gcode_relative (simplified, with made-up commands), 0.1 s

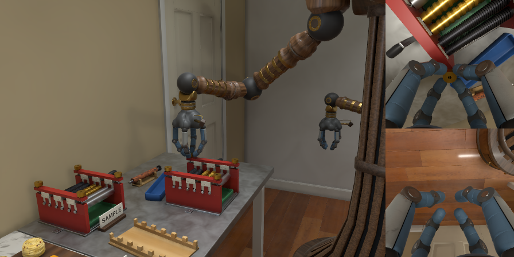R 421 -357 725, 0 -1 -100, 32 95 -1, 31, tips 0 -25 178, 26 0 179, 0 26 178, -26 0 179. L 376 671 908, 0 0 -100, -64 77 0, 23, tips 0 21 179, 21 1 179, 1 -21 179, -21 0 178. Base. Camera -685 1362 1309, 81 -54 -23, -56 -83 -3

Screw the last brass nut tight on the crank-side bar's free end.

T2 G91 G1 X0.1 Y-0.1 Z-0.3 A0.0 B0.0 C11.0 S24.6
T2 M100 (middle) 0.0 -1.9 -0.4
T2 M100 (ring) -1.5 -0.1 -0.7
